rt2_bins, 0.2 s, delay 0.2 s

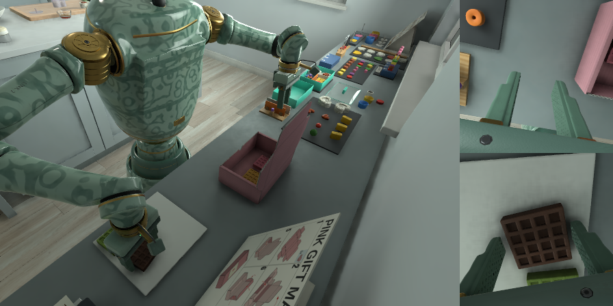R 440 -420 806, 1 1 -100, 15 -99 -1, 72. L 468 220 941, 10 -1 -100, 0 -100 1, 35. Base. Camera 732 -547 1389, -38 63 -67, 81 58 8

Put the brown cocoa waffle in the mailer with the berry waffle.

0 128 128 127 128 128 128 87 128 128 128 128 128 128 173 128 128 128
